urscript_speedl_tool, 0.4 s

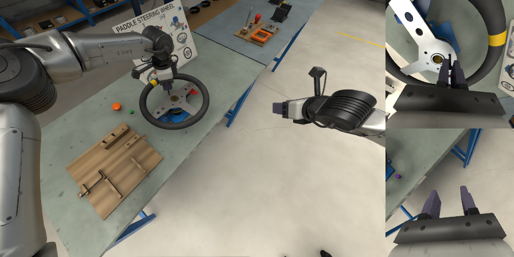R 329 381 284, -13 76 63, 98 0 21, 44. L -109 407 414, 0 100 0, -27 0 96, 9. Base. Head 0 63. Camera 564, 0 89 45, 100 0 0

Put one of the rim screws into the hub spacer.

speedl(in_tool([0.000, 0.000, 0.000, 0.00, 0.00, 0.00]), a=5) # right
rq_move(136) # right
speedl(in_tool([0.000, -0.003, 0.007, 0.00, 0.00, 0.00]), a=5) # left
rq_move(255) # left
set_base([0.000, 0.000, 0.000])
set_head([0.00, 0.00])
